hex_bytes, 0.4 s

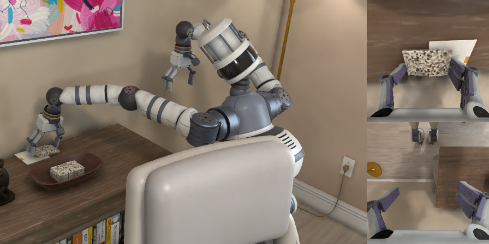R 44 650 1753, 0 100 0, -69 0 -73, 120. L -451 882 1590, -24 97 8, -69 -11 -72, 94. Camera 899, 4 41 91, 100 -9 0

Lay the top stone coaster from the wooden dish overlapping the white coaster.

8008008008008008000008008008007FC81C7F4053
